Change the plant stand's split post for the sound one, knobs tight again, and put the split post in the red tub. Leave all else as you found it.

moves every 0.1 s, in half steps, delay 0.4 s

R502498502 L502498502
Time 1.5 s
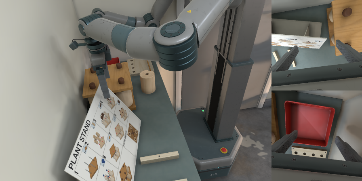C539 R433664557500600500490500599128e510624578 L453631426500600500490500599128e518561370

hold
L502498504 B500502499
L504498506 B500504498
L504498506500498500500 B499506497
L504498506 B499507496
L506498510 B499509495
L506496514500498500500 B499510494
L506498514500496500500 B498512493
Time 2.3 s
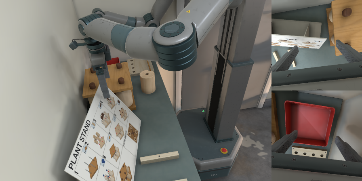C539 R433664556500600500490500600128e511624577 L453631426500600500490500599128e517561369

L506498516 B498513492
L506498516500496500500 B498515492
L506498518500496500500 B499515492
L507498518500496500500 B498516491
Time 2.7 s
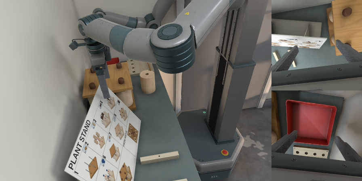C539 R435664555500600500492500600128e513624574 L453631426500600500490500600128e515561367

L507498520500494500500 B498517490
L507498522 B498518490
L507498522500494500500 B499517490
L507498520 B498517491
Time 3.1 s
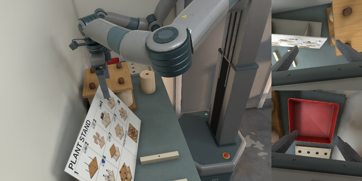C539 R437663553500600500494500600128e516624570 L453631425500600500490500600128e512562364

L505498522500496500500 B498517491
L507498520500496500500 B498517491
L507498519500496502500 B498516490
L507498517500496500500 B498515491
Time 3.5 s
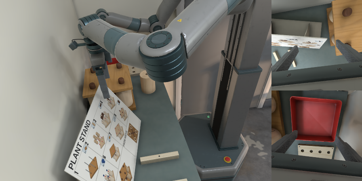C539 R440663550500600500497500600128e519624565 L453631425501600500490500600128e508562361

L506498520500496500500 B498514492
L506496518500496500500 B499513493
L506498516500496500500 B499512494
L505498512 B499510494
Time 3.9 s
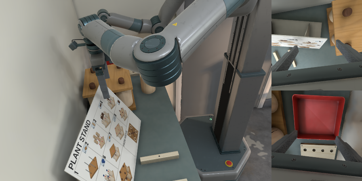C539 R442663547500600500500500600128e522624561 L453631426500600500491500600128e505563358

L505498509500496500500 B499508495
L505496509 B499507496
L505496509 B499505497
L503498508 B500503498
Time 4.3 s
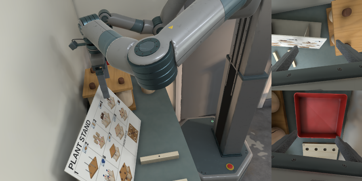C539 R444664545500600500502500600128e524624557 L453631426500600500490500600128e502563356

hold
hold
hold
hold
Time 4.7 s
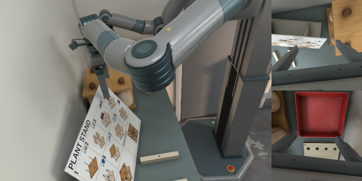C539 R445663545500600500503500600128e525624556 L453631426500600500490500599128e500563355

hold
hold
hold
hold
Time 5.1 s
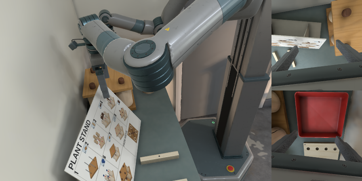C539 R445664545500600500502500600128e524624556 L452631426501600500490500599128e500563355

hold
R502498504 L502498504 B500501500
R501498506 L503498506 B500502500
R501498508 L501498508 B499503500
R499498510 L501498510 B499504500
R500498514 L500498514 B499506500
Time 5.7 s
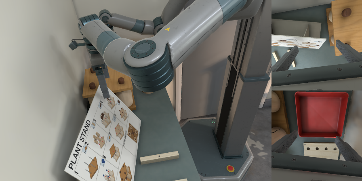C539 R445664545500600500502500600128e524624556 L452631426500600500490500599128e500563355

R500498516 L500498516 B499507500
R500498518 L498498518 B498507500
R499498520 L499498520 B498508500
R499498524 L499496524 B498509500
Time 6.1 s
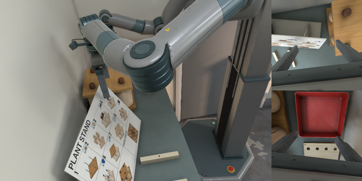C539 R445663545500600500502500600128e525624555 L453631426500600500490500599128e500564355

R497498527 L499498526 B498510500
R497498527 L498498529 B498511500
R498498531 L498498531 B498512500
R496498533 L496498533 B498513500
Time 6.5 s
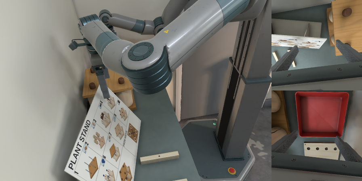C539 R445663545500600500503500600128e525624554 L453631426500600500490500599128e498564354

R496498535 L496498535 B497514501
R497496537 L497498537 B497514501
R496496537 L496498537 B497515500
R495496539 L497498539 B497515500
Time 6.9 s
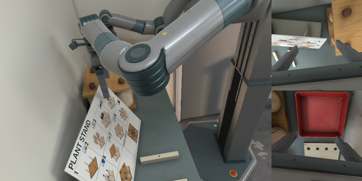C539 R445664544500600500502500600128e526623552 L453631426501600500490500599128e497565353

R495500541 L495498541 B497516500
R495498541 L495498543 B497516500
R495498543 L495496543 B497517500
R495498545 L493498543 B496518500
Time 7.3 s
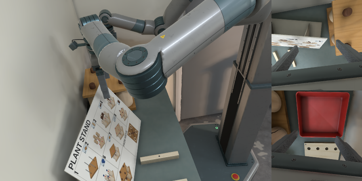C539 R445663544500600500502500600128e526622549 L453631425500600500490500599128e495565351

R495498545 L495498543 B496518500
R495498545 L495498545 B496518500
R493498545 L495498545 B497518501
R494498547 L494498547 B497518501
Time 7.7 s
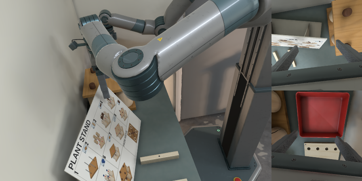C539 R445664544500600500502500600128e527620546 L453631425501600500490500599128e493566350

R493498545 L494498547 B497518500
R493498545 L494498547 B496518500
R495496545 L495498545 B496518500
R495496545 L495498545 B496517500
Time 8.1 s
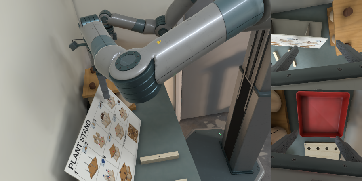C539 R445664544500600500502500600128e527618542 L453631425501600500490500599128e491566349

R495496543 L495498543 B497517500
R493498543 L493498545 B497517500
R493498543 L493498543 B497517500
R493498541 L495498541 B497517500
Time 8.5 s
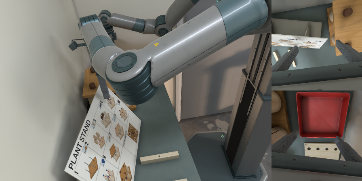C539 R445664544500600500502500600128e528616539 L453631425501600500490500599128e490566348

R497496539 L497498539 B497516501
R497496539 L496498537 B497515500
R496496537 L496498537 B497514500
R496498537 L496498537 B497514500
